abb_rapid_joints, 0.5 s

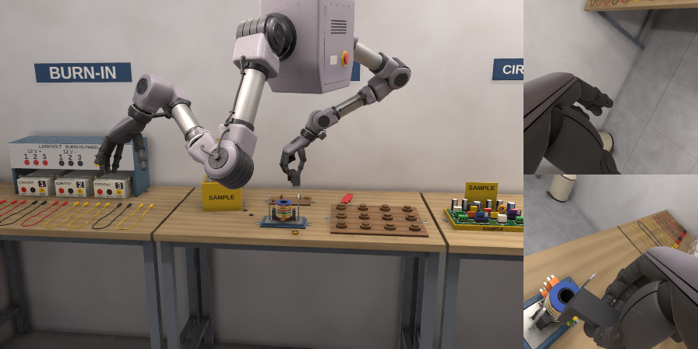R joints -59 53 130 33 -26 -9, 205 -334 183, 0 -1 -100, 77 64 0, 22, tips 14 28 124, 22 65 125, 5 65 126, -12 43 56, -28 40 51. L joints -10 35 139 14 -100 15, 361 395 352, -16 28 -95, -99 -2 16, 96, tips 15 12 123, 26 -105 124, 5 -106 125, -16 -106 122, -40 -102 103. Torso joints 718. Base. Camera -600 1405 686, 46 -85 -26, -88 -47 -2
T_ROB_R: MoveAbsJ [-59.0,52.9,129.8,33.2,-25.9,-8.9], vmax, fine, tool0;
T_ROB_R: g_MoveTo 21.9;
T_ROB_R: Set_thumb [14.4,27.7,124.0];
T_ROB_R: Set_index [22.0,64.6,125.4];
T_ROB_R: Set_middle [5.0,64.6,125.7];
T_ROB_R: Set_ring [-11.7,42.6,55.8];
T_ROB_R: Set_little [-27.7,40.0,50.9];
T_ROB_L: MoveAbsJ [-9.7,34.6,139.0,14.0,-100.4,14.7], vmax, fine, tool0;
T_ROB_L: g_MoveTo 96.0;
T_ROB_L: Set_thumb [15.0,12.0,123.1];
T_ROB_L: Set_index [25.9,-105.4,124.4];
T_ROB_L: Set_middle [5.0,-106.2,125.3];
T_ROB_L: Set_ring [-16.1,-106.4,121.7];
T_ROB_L: Set_little [-39.7,-102.0,103.2];
Set_torso [718.5];
Set_base [0.0,0.0,0.0];

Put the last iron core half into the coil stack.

T_ROB_R: MoveAbsJ [-40.8,50.1,129.6,68.8,-57.6,-61.7], vmax, fine, tool0;
T_ROB_R: g_MoveTo 7.2;
T_ROB_R: Set_thumb [18.9,59.7,111.0];
T_ROB_R: Set_index [21.0,46.7,119.3];
T_ROB_R: Set_middle [5.0,47.6,118.2];
T_ROB_R: Set_ring [-11.6,42.6,55.8];
T_ROB_R: Set_little [-27.5,40.1,50.9];
T_ROB_L: MoveAbsJ [-9.7,34.6,139.0,14.1,-100.3,14.8], vmax, fine, tool0;
